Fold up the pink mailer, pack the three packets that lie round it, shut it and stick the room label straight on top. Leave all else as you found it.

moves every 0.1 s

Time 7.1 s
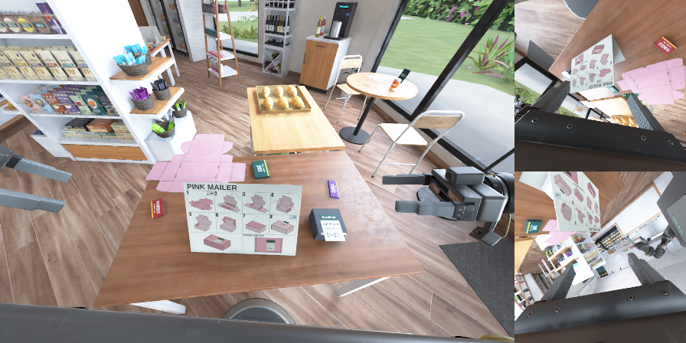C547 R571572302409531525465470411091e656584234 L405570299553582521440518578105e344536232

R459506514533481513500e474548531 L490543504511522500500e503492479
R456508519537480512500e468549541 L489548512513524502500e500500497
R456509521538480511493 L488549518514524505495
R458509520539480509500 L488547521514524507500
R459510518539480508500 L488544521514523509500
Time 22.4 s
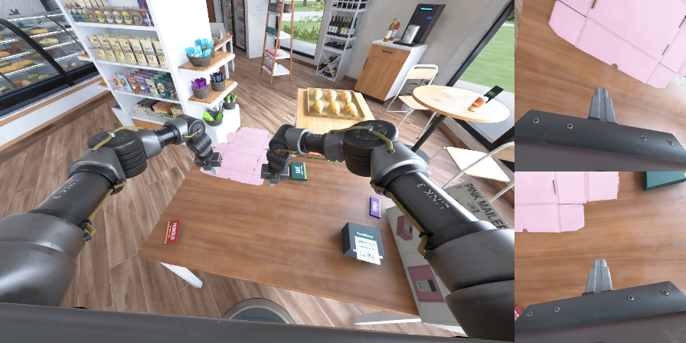C547 R519655371492598518599509495000e565560322 L451655390509598517600492495000e418568327

B489499582
R500500499 B488499582
B489499580
B490499575
B491499568
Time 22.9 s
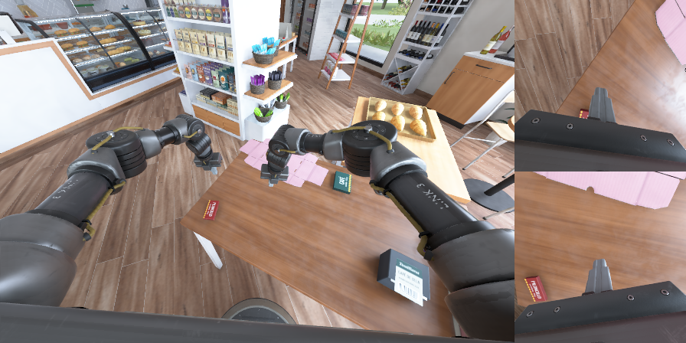C547 R519655371493598518600508495000e566560323 L451655390510598517599491495000e418568327

B492499560
R502500500 B493500549
L502499500 B494500539
L503499500 B496500527
R502500500 B498500516
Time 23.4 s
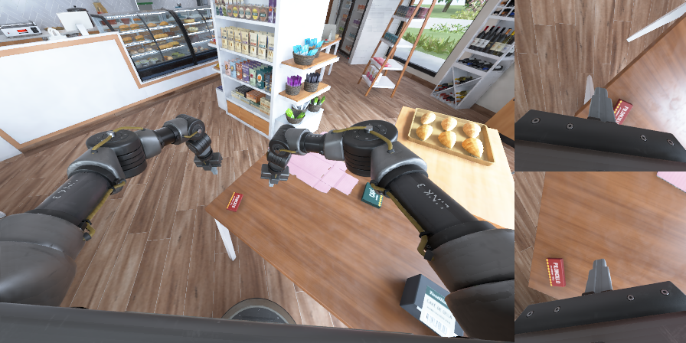C547 R519655371493598518600508495000e565560323 L451655390510598517599491495000e417568326

L503500501 B503500508
B512500510
R501501501 B526500519
L498502503 B539501531
R498502504 B550502540
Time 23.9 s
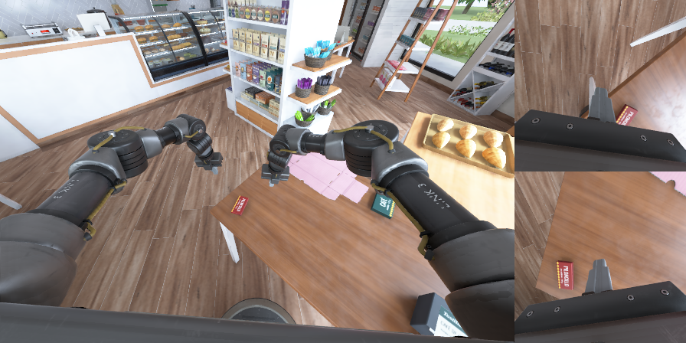C547 R519654372492598518599509495000e564561328 L451654391509598518600492495000e416568330

L496504503 B557502545
R497501501 B560502546
B559502546
B555502544
B547502537
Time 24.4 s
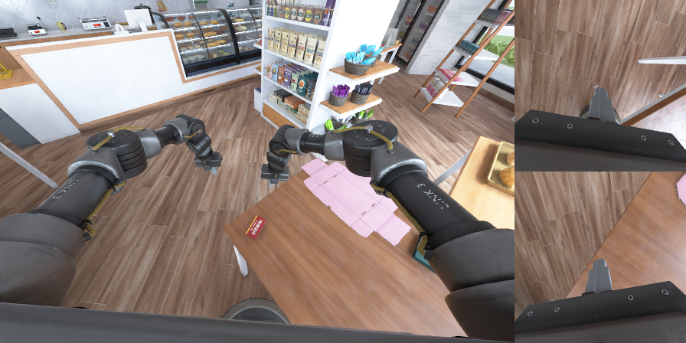C547 R519655371493598518600508495000e564560326 L451655390509598517599491495000e416568328

B537501529
R500498498 L501498498 B524501518
R503498498 L503497498
R503497496 B502500495
B499500482
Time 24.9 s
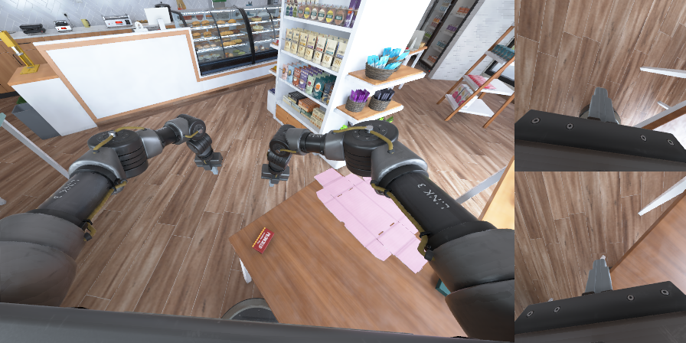C547 R520655371493598517600508495000e567560322 L452655390510598517599491495000e419568326

B499500469
R502501502 L502501502 B499500458
B500500448
R502501501 B500500439
R502499498 B500500431
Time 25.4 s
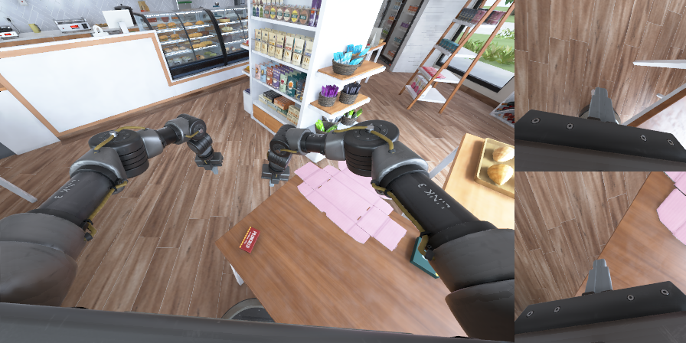C547 R520655371493598517600508495000e567560322 L452655390510598517599491495000e419568326

L502498498500501500500 B500500425
R502499499500501500500 B500500421
B500500418
B500500417
B500500418
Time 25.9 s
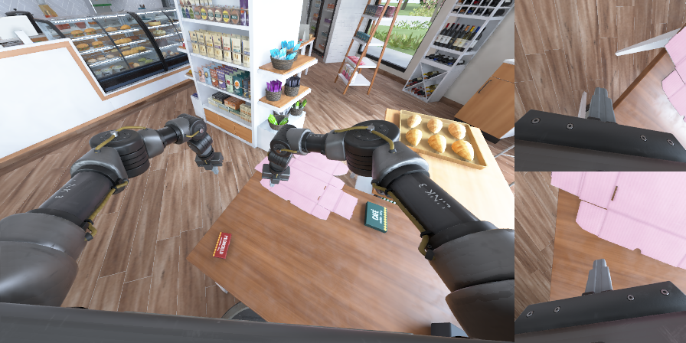C547 R520655371493598517599508494000e567560322 L452655390510598517599491494000e419568327

B500500420
B500500425
B500500432
B500500438
R498500500 B500500447
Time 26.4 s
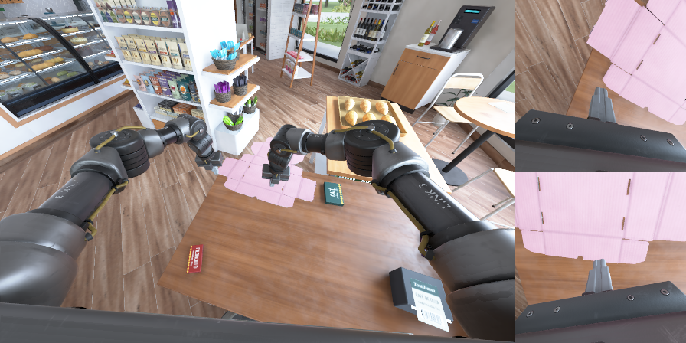C547 R520655371493598518599508494000e566560323 L452655390510598517599491494000e419568327

B500500458
L498500499 B500500469
R498499499 B500500481
R498499500500499500500 B500500492
R497499500 L498500499500499500500
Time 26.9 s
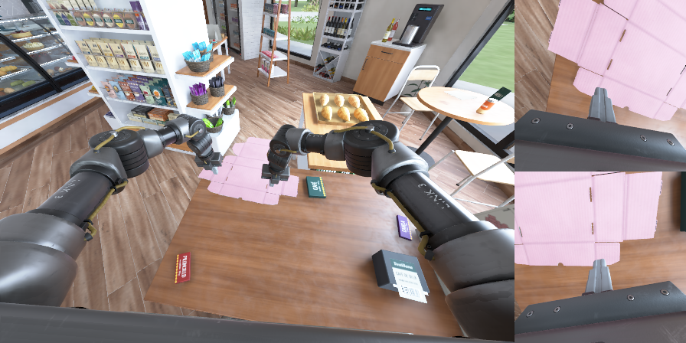C547 R519655371493598518599509494000e566560323 L452655390509598517599491494000e419568327

hold
hold
L501499500
hold
hold
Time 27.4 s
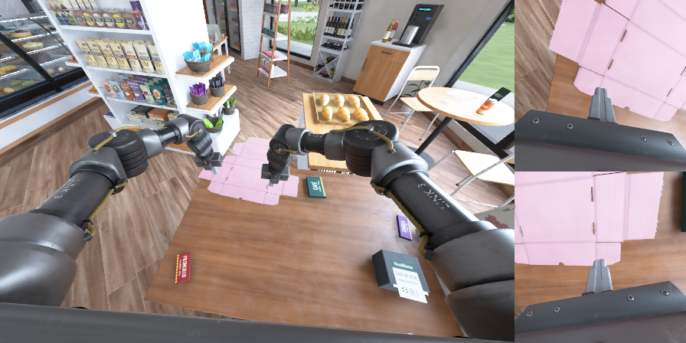C547 R519655371493598517600509495000e566560323 L452655390509598517599491495000e419568327

hold
R499515500 L498515499
R498530500 L497530498
R497541499 L497541497
R496539501 L497540499
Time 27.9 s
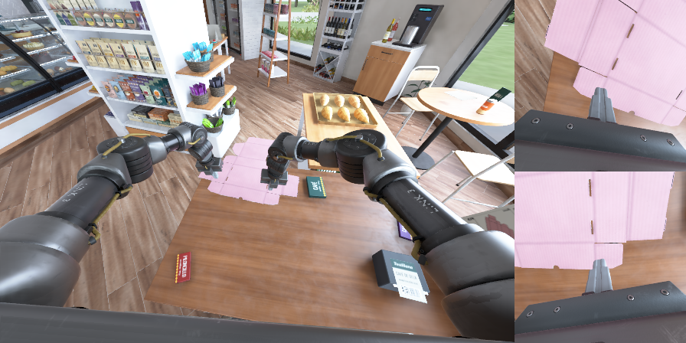C547 R519662371493598517600508495000e563567322 L451662390509598517599491495000e421574327

R496539500 L497539499
R498536499501499500500 L496536498500499500500
R498526499 L498526499
R499515499 L500515499
R500507500 L500507500
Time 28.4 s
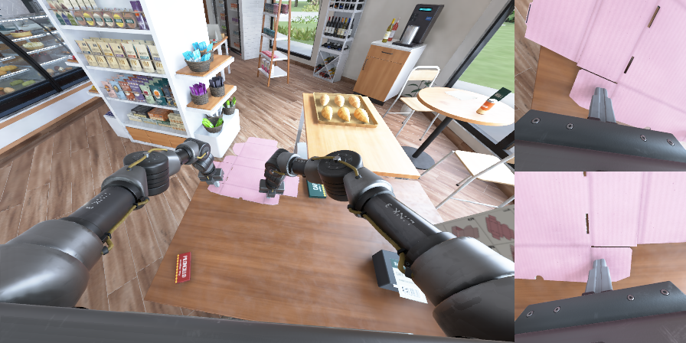C547 R517679371492598517600509496000e556579318 L450679389509598516600491496000e430583324

R501504500 L500505500
R500502500
hold
hold
R500503500
R500504500
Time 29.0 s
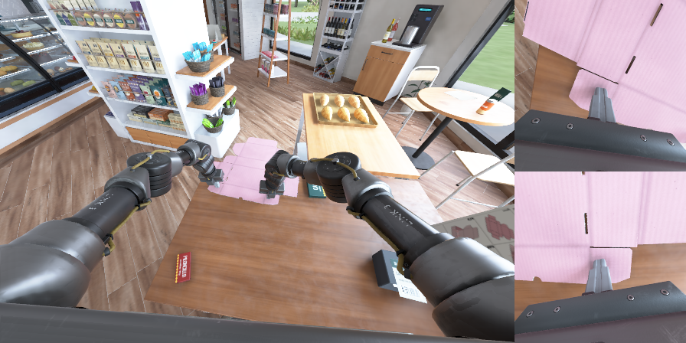C547 R517680371492598518600508496000e555579318 L450680389509598517600492496000e431584325

hold
hold
R500503499 L500503499
R500503497 L501503497
R501503492 L501504490
